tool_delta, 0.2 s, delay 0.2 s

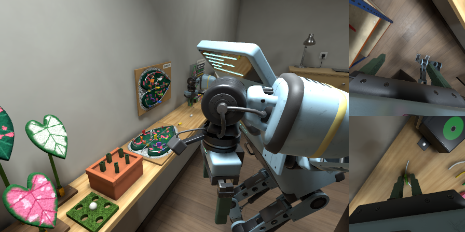R 139 551 1494, -3 100 7, 90 0 45, 19. L 85 309 296, 0 100 0, -4 0 100, 110. Base. Camera 1390, 0 41 91, 100 0 0

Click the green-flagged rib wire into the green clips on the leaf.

R500500500500500500481 B500500500
